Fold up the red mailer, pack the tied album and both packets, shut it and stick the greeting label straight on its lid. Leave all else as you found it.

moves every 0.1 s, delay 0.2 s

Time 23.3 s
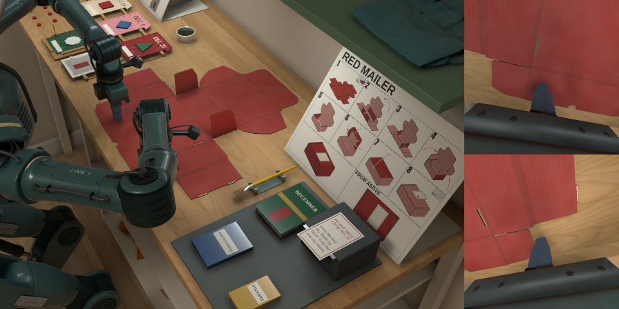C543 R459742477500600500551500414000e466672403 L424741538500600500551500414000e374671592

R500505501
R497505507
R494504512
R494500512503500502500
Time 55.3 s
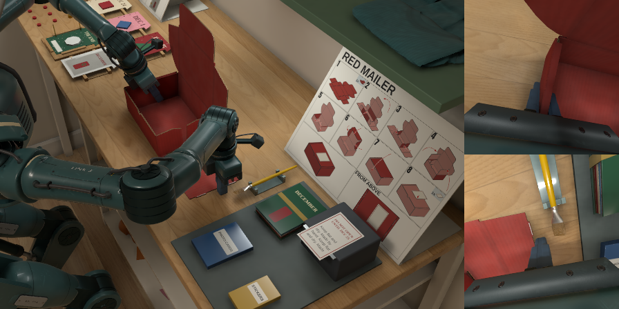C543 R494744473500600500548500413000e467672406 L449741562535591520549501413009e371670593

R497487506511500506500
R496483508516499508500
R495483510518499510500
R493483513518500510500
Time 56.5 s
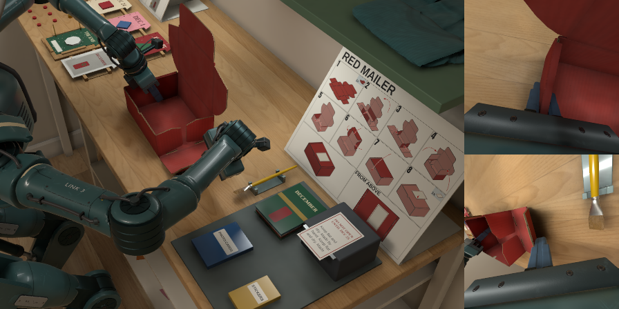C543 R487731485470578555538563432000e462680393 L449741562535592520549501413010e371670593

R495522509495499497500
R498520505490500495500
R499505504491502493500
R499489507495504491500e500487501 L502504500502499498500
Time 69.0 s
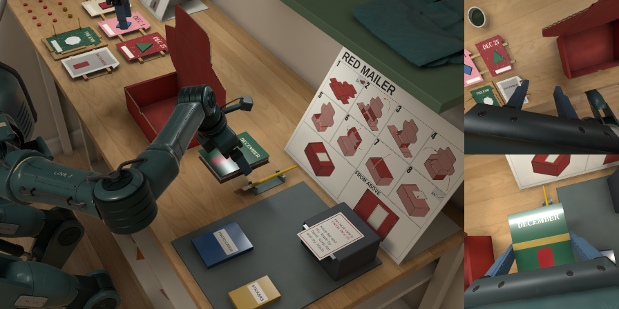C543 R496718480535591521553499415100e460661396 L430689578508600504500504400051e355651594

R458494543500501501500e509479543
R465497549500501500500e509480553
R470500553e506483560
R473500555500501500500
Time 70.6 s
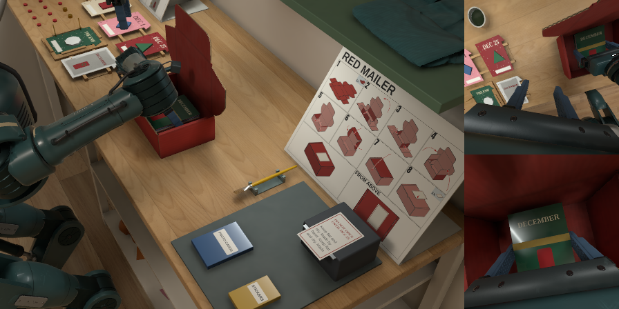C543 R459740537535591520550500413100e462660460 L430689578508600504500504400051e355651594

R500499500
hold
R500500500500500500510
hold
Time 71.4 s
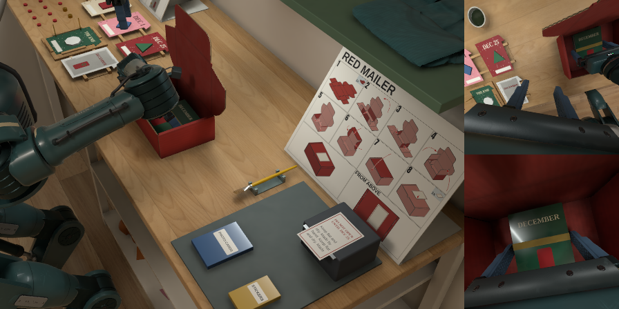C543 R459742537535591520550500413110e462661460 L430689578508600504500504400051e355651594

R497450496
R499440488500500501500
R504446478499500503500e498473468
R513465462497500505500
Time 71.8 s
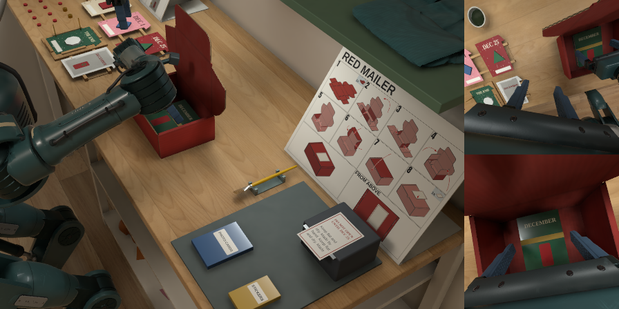C543 R459725535535591520550500413110e461652455 L430689578508600504500504400051e355651594

R520484448496501506500
R524495440496501507500
R525497440496501507493
R524499440496500507500e500511441
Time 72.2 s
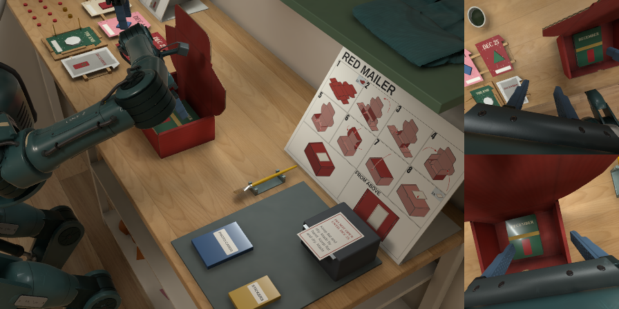C543 R466715515528595516549500413110e464650433 L430689578508600504500504400051e355651594

R523502439496500507500e495511443
R521505439496501507500
R519507439496501507500
R519509438496501507500
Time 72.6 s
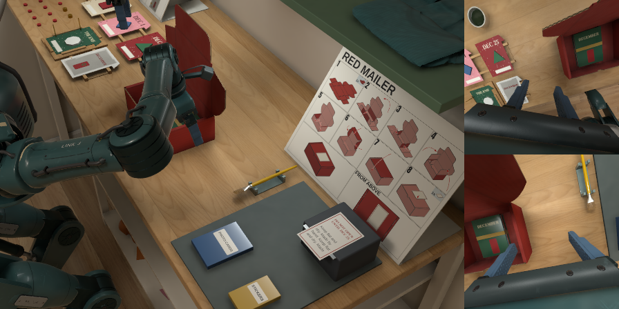C543 R476715490518598511549501413103e463655408 L430689578508600504500504400051e355651594

R519510438496501506500
R518510439495501506500
R518510439495500506500e481519465
R519510439496500507500e481517470
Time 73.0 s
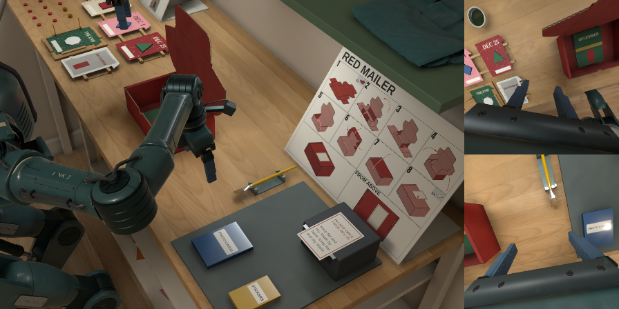C543 R485719464508599505548501412103e457665389 L430689578508600504500504400051e355651594

R519511440496501506500
R518520447497501504500
R516528457
R511521475
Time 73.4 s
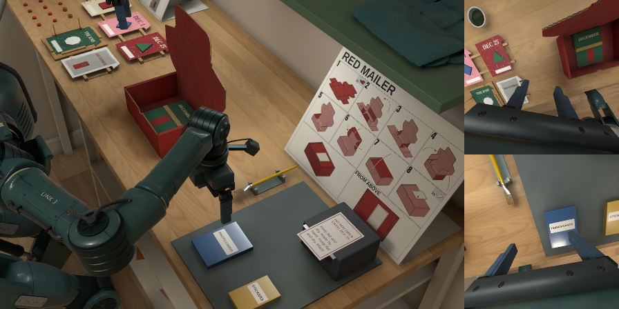C543 R493725439500600501548501412103e449674377 L430689578508600504500504400051e355651594

R504509490
R501501499
hold
hold
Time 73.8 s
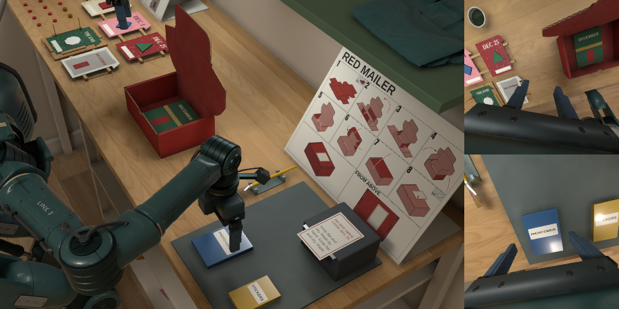C543 R495730433500600500548500412103e447677374 L430689578508600504500504400051e355651594

R500511497
R501523494
R501530494
R500528497
R500517499
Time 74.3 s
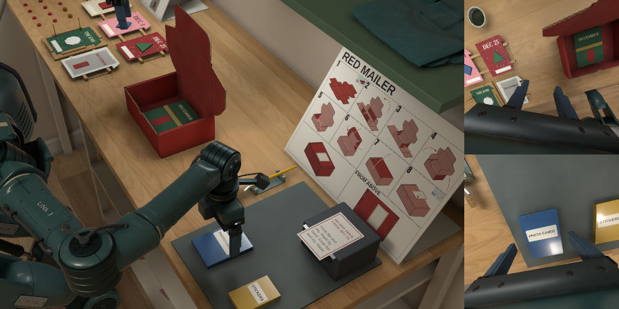C543 R496736431500600500548500412103e447678374 L430689578508600504500504400051e355651594

R500506500
hold
hold
R500502500500500500497
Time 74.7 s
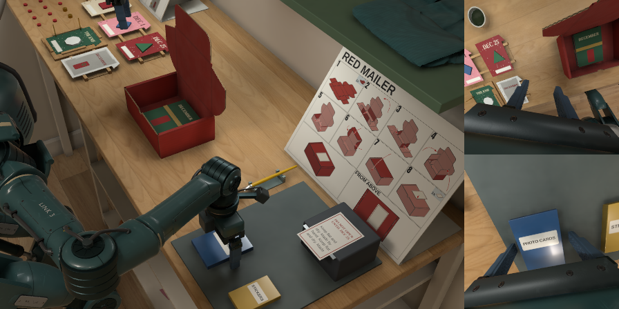C543 R496742431500600500548500412102e447679374 L430689578508600504500504400051e355651594

hold
R500502500500500500497
hold
R500502500500500500497
hold
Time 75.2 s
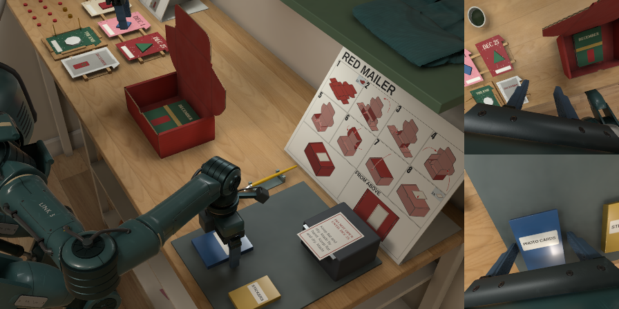C543 R496742431500600500548500412097e447679374 L430689578508600504500504400051e355651594

R500502500500500500497
hold
R500502500500500500497
hold
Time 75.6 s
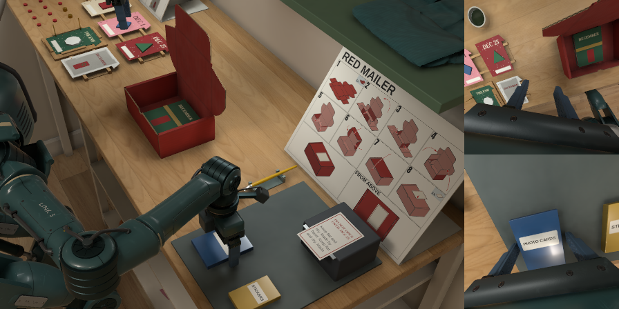C543 R496742431500600500548500412092e447679374 L430689578508600504500504400051e355651594

R500502500500500500497
hold
R500502500500500500497
hold
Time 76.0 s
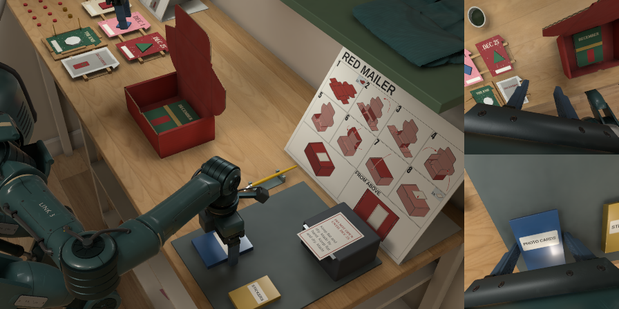C543 R496742431500600500548500412086e447679374 L430689578508600504500504400051e355651594

R500502500500500500497
hold
R500502499500500500497
hold
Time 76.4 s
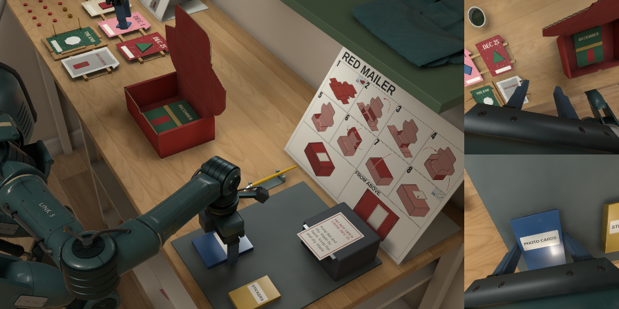C543 R496742431500600500548500412081e447679374 L430689578508600504500504400051e355651594

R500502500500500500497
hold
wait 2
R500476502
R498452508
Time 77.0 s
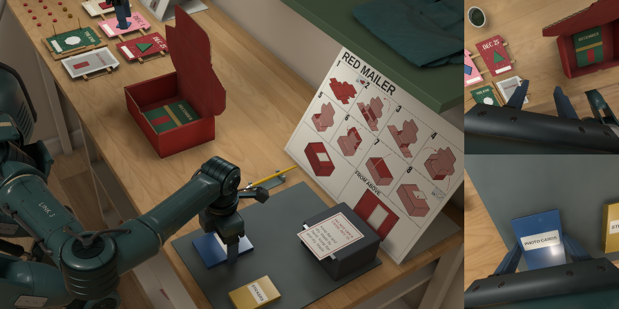C543 R496742431500600500548500412079e447679374 L430689578508600504500504400051e355651594

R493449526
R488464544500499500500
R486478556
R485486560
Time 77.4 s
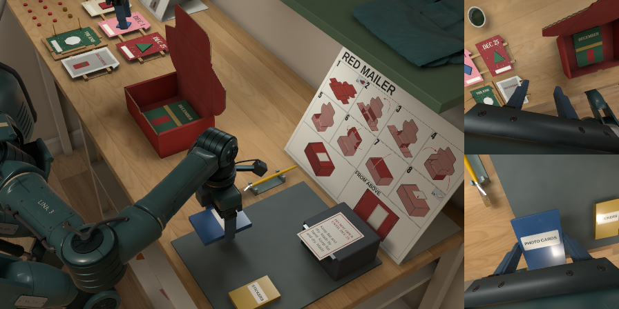C543 R493724441501600500548500412079e451674378 L430689578508600504500504400051e355651594

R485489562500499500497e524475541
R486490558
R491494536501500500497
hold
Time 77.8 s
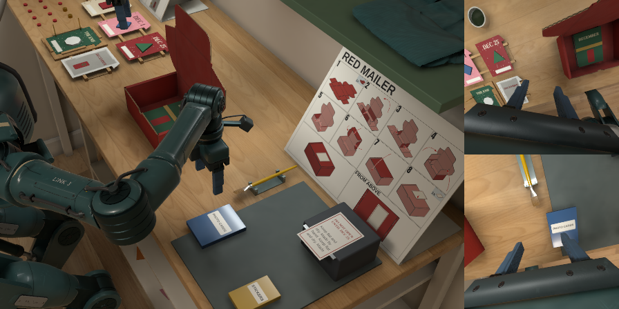C543 R486719466501600499549499413074e460664395 L430689578508600504500504400051e355651594

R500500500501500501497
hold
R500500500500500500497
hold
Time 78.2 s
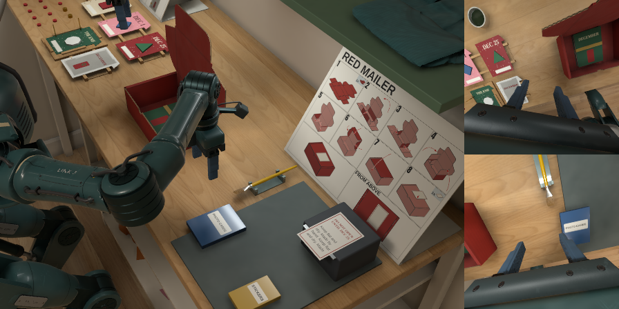C543 R485719469500600500549500413068e461663398 L430689578508600504500504400051e355651594

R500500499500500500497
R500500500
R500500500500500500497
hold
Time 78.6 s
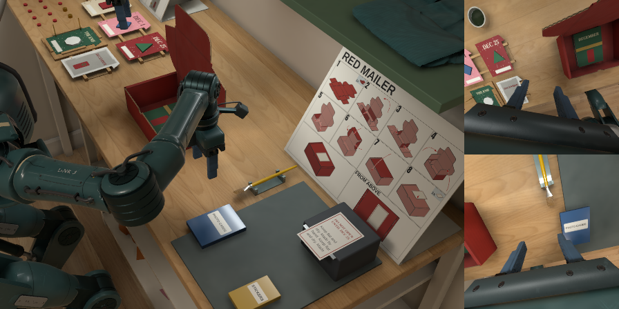C543 R485719469500600500549500413062e461664397 L430689578508600504500504400051e355651594

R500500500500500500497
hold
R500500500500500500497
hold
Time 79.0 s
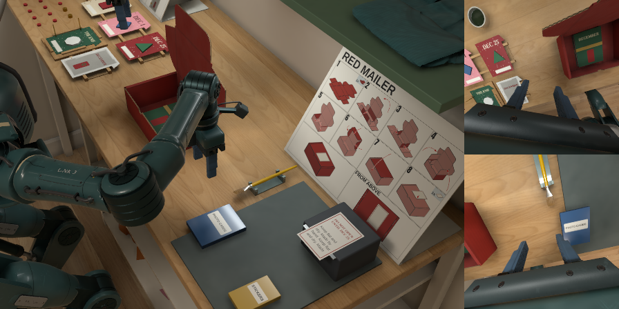C543 R485719469500600500549500413056e461664397 L430689578508600504500504400051e355651594

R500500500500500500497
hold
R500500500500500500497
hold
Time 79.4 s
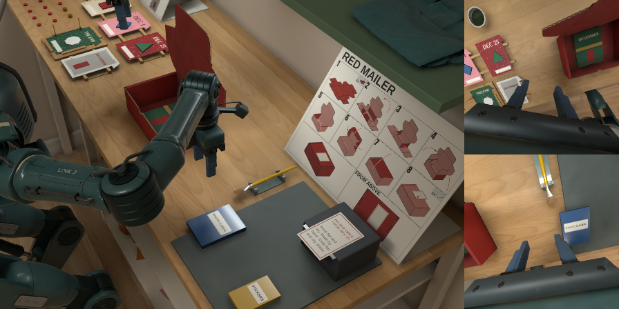C543 R485719469500600500549500413050e461664397 L430689578508600504500504400051e355651594

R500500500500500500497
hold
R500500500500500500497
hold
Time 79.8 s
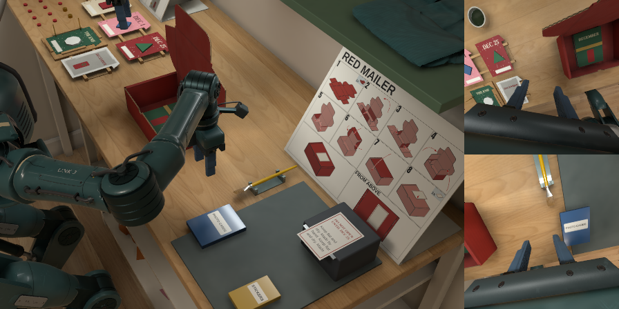C543 R485719469500600500549500413044e461664397 L430689578508600504500504400051e355651594

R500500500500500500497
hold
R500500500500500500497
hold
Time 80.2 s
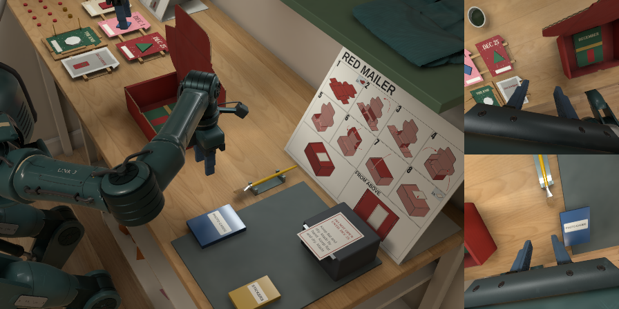C543 R485719469500600500549500413038e461664397 L430689578508600504500504400051e355651594

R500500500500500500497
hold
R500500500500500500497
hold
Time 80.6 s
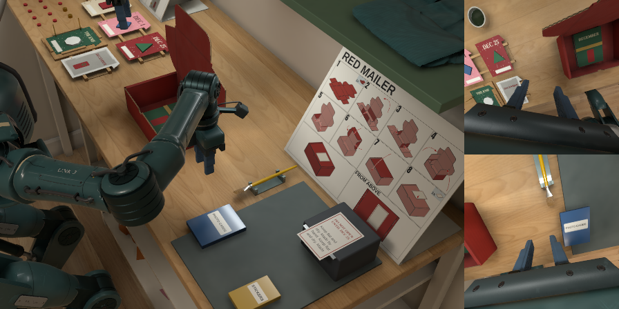C543 R485719469500600500549500413032e461664397 L430689578508600504500504400051e355651594

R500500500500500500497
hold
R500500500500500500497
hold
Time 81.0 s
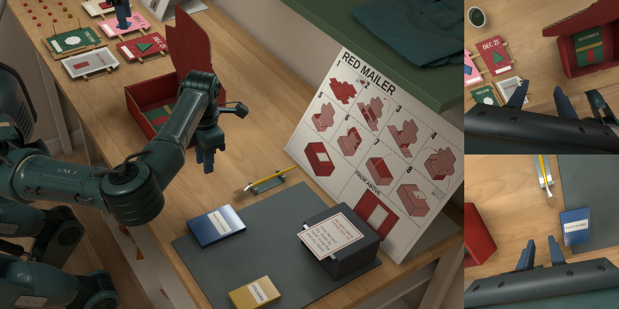C543 R485719469500600500549500413026e461664397 L430689578508600504500504400051e355651594

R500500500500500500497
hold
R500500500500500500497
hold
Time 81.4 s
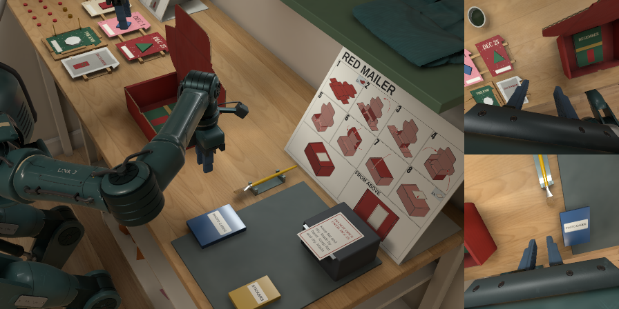C543 R485719469500600500549500413020e461664397 L430689578508600504500504400051e355651594

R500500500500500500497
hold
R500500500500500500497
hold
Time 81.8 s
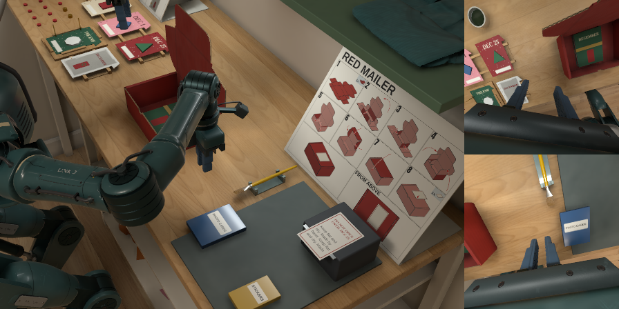C543 R485719469500600500549500413014e461664397 L430689578508600504500504400051e355651594

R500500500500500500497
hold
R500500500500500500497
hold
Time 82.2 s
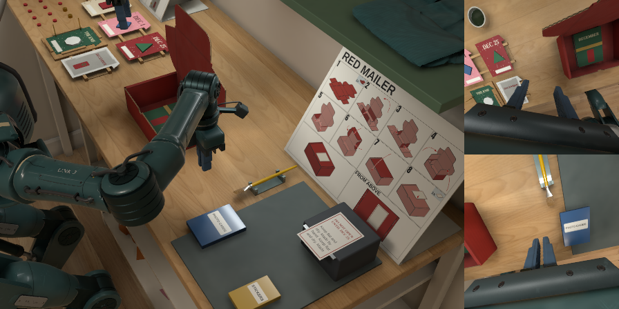C543 R485719469500600500549500413007e461664397 L430689578508600504500504400051e355651594

R500500500500500500540
R503503487500500500540
R507507468500500500540
R509509455500500500540
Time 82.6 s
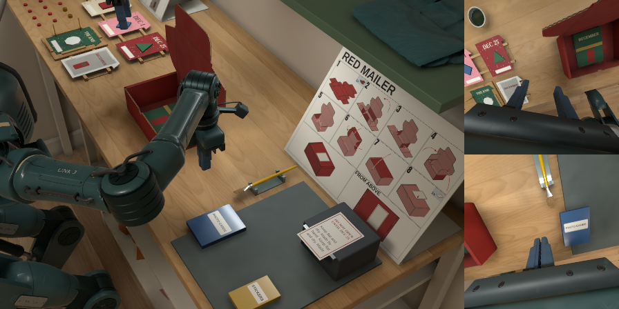C543 R486719467500600500549500413011e461664396 L430689578508600504500504400051e355651594

R510510453500500500540
R510517460500500500540
R510526468500500500540
R507523480499500500540
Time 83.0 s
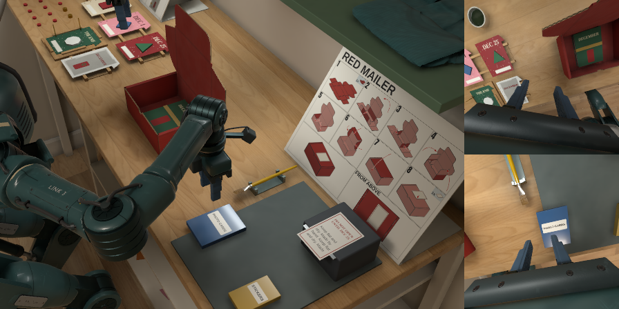C543 R490724449500600500549501413047e454672383 L430689578508600504500504400051e355651594

R503511491499500500540
R501502499500500500537
hold
R500500500
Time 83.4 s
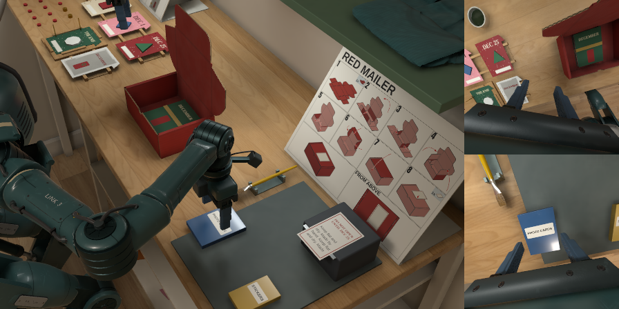C543 R492730444500600500549500413083e452675380 L430689578508600504500504400051e355651594

hold
hold
R500508501
R500520502500500499500
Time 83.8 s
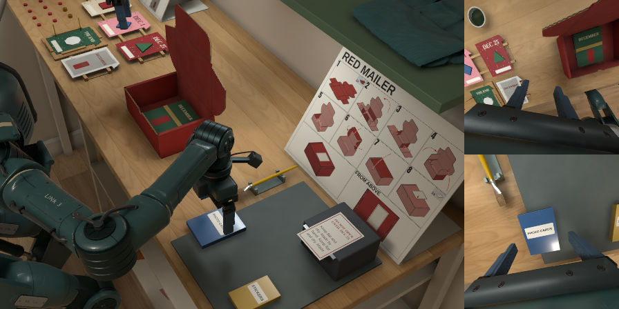C543 R492730444500600500549500413102e452675380 L430689578508600504500504400051e355651594

R500528501
R500529500e501501501
R501521500e502501502
R501508501e501501501
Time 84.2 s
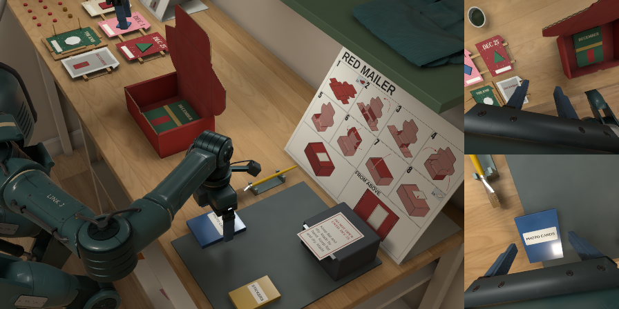C543 R492740444500600500549500413102e453676380 L430689578508600504500504400051e355651594

R500502500e500500500
R500501500500500500500
hold
R500501500500500500497
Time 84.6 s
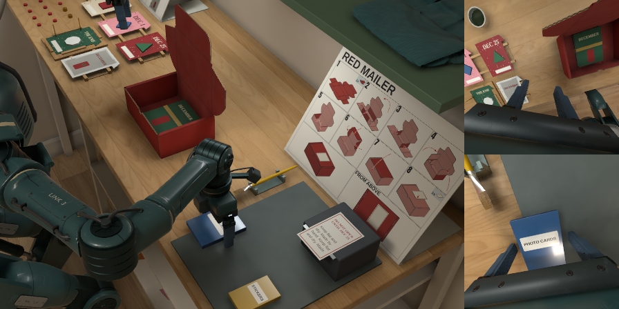C543 R492742444501600500549499413102e453676381 L430689578508600504500504400051e355651594

hold
R499501501500500500497
hold
R499501500501500501497
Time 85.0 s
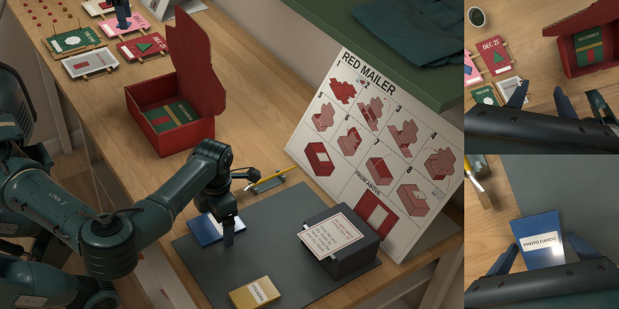C543 R492742444501600499549499413096e453676381 L430689578508600504500504400051e355651594

R500501500
R500501500501501500497
hold
R500501500500500500497
